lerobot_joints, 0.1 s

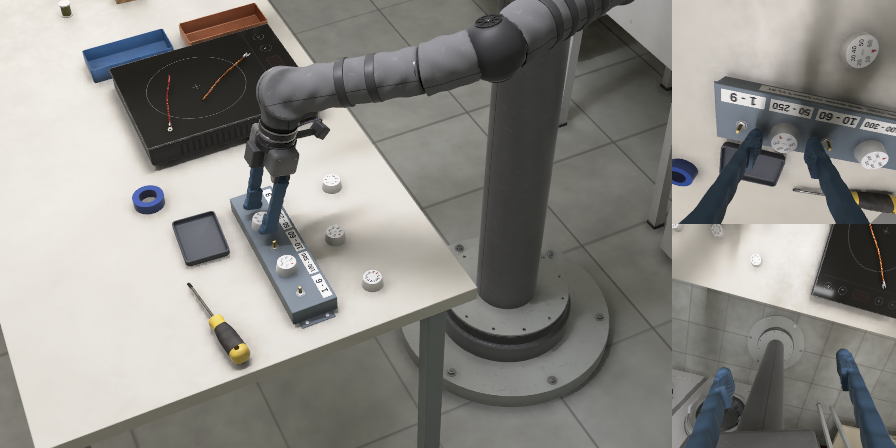R joints 115 34 -79 125 -100 120 -133, 327 -94 345, 0 0 -100, 11 -99 0, 124. L joints 89 4 -107 55 -110 74 -164, 704 -3 61, 25 -8 -97, 27 96 -1, 52. Camera 1427 1086 1327, -45 -55 -71, -75 66 -4
{"right_j1.pos": 114.7, "right_j2.pos": 34.5, "right_j3.pos": -79.1, "right_j4.pos": 125.1, "right_j5.pos": -99.9, "right_j6.pos": 120.5, "right_j7.pos": -133.0, "right_grip.pos": 100, "left_j1.pos": 89.0, "left_j2.pos": 4.5, "left_j3.pos": -107.1, "left_j4.pos": 54.5, "left_j5.pos": -110.1, "left_j6.pos": 74.0, "left_j7.pos": -164.0, "left_grip.pos": 42}

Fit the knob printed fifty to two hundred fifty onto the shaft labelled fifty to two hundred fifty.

{"right_j1.pos": 114.7, "right_j2.pos": 34.5, "right_j3.pos": -79.1, "right_j4.pos": 125.1, "right_j5.pos": -99.9, "right_j6.pos": 120.5, "right_j7.pos": -133.0, "right_grip.pos": 100, "left_j1.pos": 93.3, "left_j2.pos": 6.5, "left_j3.pos": -106.8, "left_j4.pos": 59.3, "left_j5.pos": -109.4, "left_j6.pos": 77.2, "left_j7.pos": -163.3, "left_grip.pos": 42}
